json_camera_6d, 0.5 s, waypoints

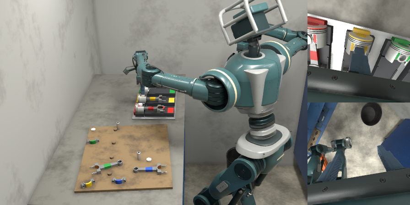R 510 -232 2124, 4 87 49, 71 -37 60, 80. L -59 -57 2066, 4 87 49, 8 -49 87, 0. Base. Camera 1025, -4 -88 -48
{"right": {"position": [0.510, -0.232, 2.124], "rotation": [-0.703, -0.322, 0.634, 0.710, -0.370, 0.600], "gripper": 0.080}, "left": {"position": [-0.059, -0.057, 2.066], "rotation": [-0.996, -0.008, 0.088, 0.080, -0.492, 0.867], "gripper": 0.000}, "base": [0.000, 0.000, 0.000]}

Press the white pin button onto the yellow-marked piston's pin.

{"right": {"position": [0.509, -0.232, 2.126], "rotation": [-0.703, -0.319, 0.635, 0.710, -0.370, 0.600], "gripper": 0.080}, "left": {"position": [-0.077, -0.053, 2.006], "rotation": [-0.992, -0.022, 0.126, 0.121, -0.480, 0.869], "gripper": 0.047}, "base": [0.000, 0.000, 0.000]}
